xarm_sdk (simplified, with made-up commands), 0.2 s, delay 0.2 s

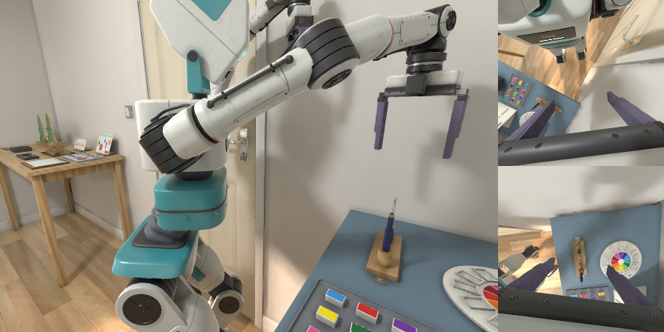R 581 -167 263, 0 0 -100, 60 -80 0, 128. L 362 92 463, 0 0 -100, 0 100 0, 128. Base. Camera 180 -683 360, 4 97 -25, 100 -4 0
right.set_servo_cartesian([581.5, -167.4, 262.6, 179.9, 0.1, 37.1])
right.set_gripper_position(850)
left.set_servo_cartesian([361.6, 91.8, 462.7, -179.9, 0.0, -180.0])
left.set_gripper_position(850)
base.move(0.0, 0.0, 0.0)

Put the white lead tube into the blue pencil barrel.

right.set_servo_cartesian([581.3, -164.8, 246.9, 179.9, 0.1, 8.3])
right.set_gripper_position(547)
left.set_servo_cartesian([361.2, 91.7, 462.8, -180.0, 0.0, -180.0])
base.move(0.1, 0.0, 0.0)
